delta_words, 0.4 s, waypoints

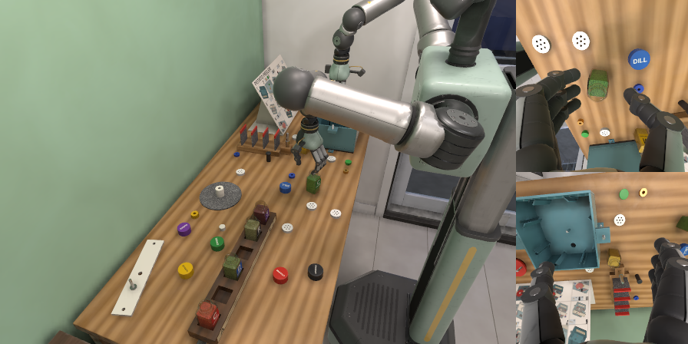R 294 589 1265, -1 100 0, -37 0 -93, 126, tips 0 -75 145, 23 74 147, 0 74 147, -23 74 147. L 144 712 975, 0 100 -1, -79 1 61, 58, tips 0 39 145, 23 -36 146, 0 -37 147, -23 -37 146. Base. Camera 859, -3 60 80, 100 5 0

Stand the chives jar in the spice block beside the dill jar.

R right 0 L right 27 down 19 away 24 cw 2 open 1t500501500i500500500m500500500r500500500
